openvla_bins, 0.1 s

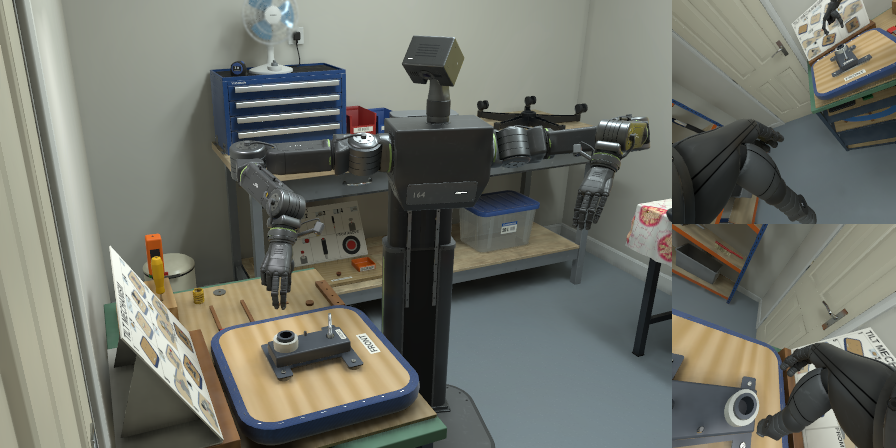R -115 159 1391, 0 93 37, -15 36 -92, 64, tips 13 1 105, 20 78 105, 5 78 105, -9 34 55, -18 34 49. L 573 -15 1446, 2 93 37, 62 -30 73, 81, tips 13 10 103, 18 -89 104, 3 -90 105, -11 -90 102, -24 -88 86. Base. Camera 890, -1 -93 -36

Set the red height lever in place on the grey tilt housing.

128 128 128 128 128 128 204 128 128 128 128 128 128 128 128 128 128 128 128 128 128 128 128 128 128 128 128 128 255 128 128 128 128 128 128 128 128 128 128 128 128 128 128 128 129 133 123
